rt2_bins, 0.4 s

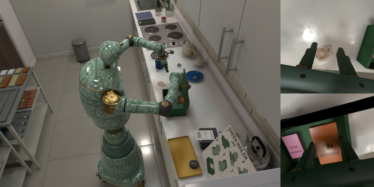R 512 -53 114, 9 -1 -100, -13 -99 0, 50. L 509 291 157, 27 -4 -96, -13 -99 0, 44. Base. Camera 161 -1229 1273, 5 75 -66, 99 -14 -8

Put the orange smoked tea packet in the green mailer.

0 128 128 70 128 128 129 143 128 128 128 128 128 128 153 128 128 128
